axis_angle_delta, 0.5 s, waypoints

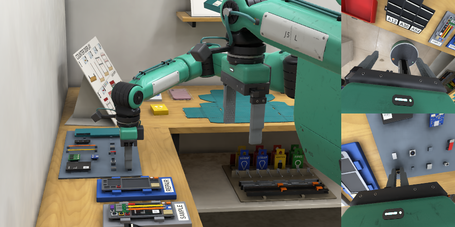R 530 -417 27, -1 -1 -100, -16 -99 1, 11. L 449 202 333, 0 0 -100, 0 -100 0, 110. Camera 845 1102 649, -27 -92 -29, -96 28 1

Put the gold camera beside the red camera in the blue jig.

right position: 2.0 3.9 3.8; gripper: 0.8
left position: 0.0 0.0 0.0; rotation: -0.67 -0.71 0.20 0.1
